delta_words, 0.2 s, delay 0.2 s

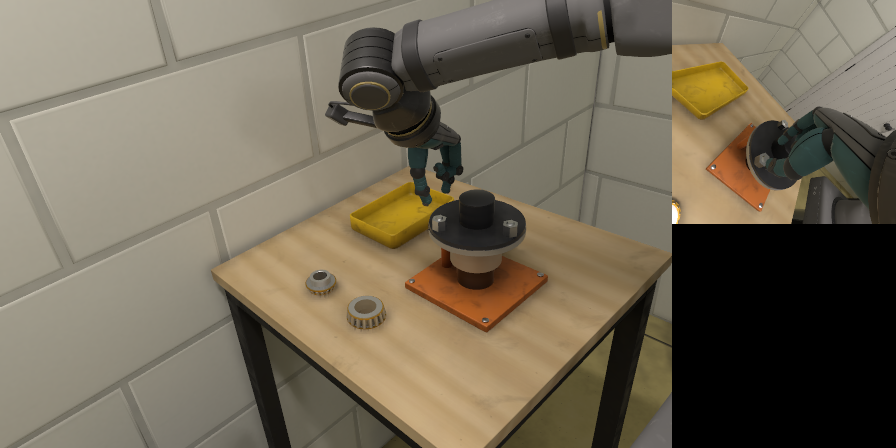R 91 339 624, 0 100 0, 75 0 66, 14, tips 13 20 104, 13 58 105, 5 37 62. Base. Camera 504, -6 51 86, 99 12 0

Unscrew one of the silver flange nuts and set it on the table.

R right 2 down 38 near 7 cw 1 close 4t500505500i500494500m500500500 B500500500
